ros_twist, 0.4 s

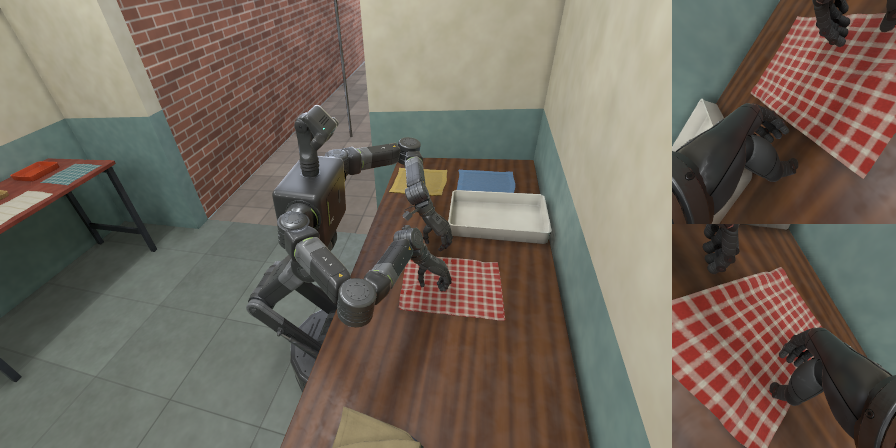R 443 -106 55, -12 -10 -99, 93 33 -14, 43, tips 15 18 124, 21 76 126, 4 76 125, -13 76 122, -27 78 109. L 432 106 54, -12 10 -99, -93 35 14, 43, tips 15 -18 124, 21 -76 125, 4 -76 125, -13 -76 122, -27 -78 109. Base. Camera 524 -1016 986, -32 75 -58, 94 30 -13

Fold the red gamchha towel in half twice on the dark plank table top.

right_twist: {linear: {x: -0.001, y: 0.000, z: 0.001}, angular: {x: 0.00, y: 0.00, z: 0.00}}
right_gripper: {position: 0.043}
right_thumb: {thumb_x: 0.000, thumb_y: 0.000, thumb_z: 0.000}
right_index: {index_x: 0.000, index_y: 0.000, index_z: 0.000}
right_middle: {middle_x: 0.000, middle_y: 0.000, middle_z: 0.000}
right_ring: {ring_x: 0.000, ring_y: 0.000, ring_z: 0.000}
right_little: {little_x: 0.000, little_y: 0.000, little_z: 0.000}
left_twist: {linear: {x: -0.001, y: 0.000, z: 0.001}, angular: {x: 0.00, y: 0.00, z: 0.00}}
left_gripper: {position: 0.043}
left_thumb: {thumb_x: 0.000, thumb_y: 0.000, thumb_z: 0.000}
left_index: {index_x: 0.000, index_y: 0.000, index_z: 0.000}
left_middle: {middle_x: 0.000, middle_y: 0.000, middle_z: 0.000}
left_ring: {ring_x: 0.000, ring_y: 0.000, ring_z: 0.000}
left_little: {little_x: 0.000, little_y: 0.000, little_z: 0.000}
cmd_vel: {linear: {x: -0.119, y: -0.083}, angular: {z: -0.004}}
